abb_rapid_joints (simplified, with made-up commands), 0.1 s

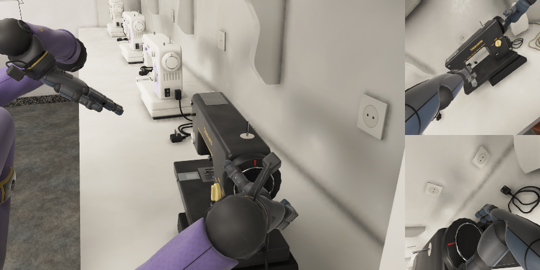R joints 75 40 -19 71 94 -78 85, 691 -289 253, 9 100 0, 71 -6 -70, 83, tips 17 -26 95, 26 107 97, 7 107 97. L joints 124 12 -66 117 84 -116 100, 414 13 287, -1 0 -100, -100 0 1, 27, tips 52 -88 63, 26 -131 84, 7 -131 84. Torso joints 193. Camera 453 -815 585, 25 89 -39, 96 -28 -1
T_ROB_R: MoveAbsJ [74.8,39.7,-19.2,71.3,93.5,-78.3,84.5], v10, fine, tool0;
T_ROB_R: g_MoveTo 82.6;
T_ROB_R: Set_thumb [16.6,-25.7,94.8];
T_ROB_R: Set_index [26.3,107.1,96.7];
T_ROB_R: Set_middle [7.2,107.1,96.7];
T_ROB_L: MoveAbsJ [123.5,11.7,-65.6,117.2,83.5,-115.8,100.4], v10, fine, tool0;
T_ROB_L: g_MoveTo 26.9;
T_ROB_L: Set_thumb [52.0,-88.1,63.1];
T_ROB_L: Set_index [26.3,-130.6,83.8];
T_ROB_L: Set_middle [7.2,-130.6,83.8];
Set_torso [192.6];

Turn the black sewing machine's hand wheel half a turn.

T_ROB_R: MoveAbsJ [74.5,39.3,-19.4,72.2,93.1,-77.8,85.5], v60, fine, tool0;
T_ROB_R: Set_thumb [16.6,-18.0,100.5];
T_ROB_R: Set_index [26.3,95.3,104.8];
T_ROB_R: Set_middle [7.2,95.3,104.8];
T_ROB_L: g_MoveTo 27.0;
T_ROB_L: Set_thumb [51.4,-87.7,63.2];
T_ROB_L: Set_index [26.3,-130.6,84.1];
T_ROB_L: Set_middle [7.2,-130.6,84.1];
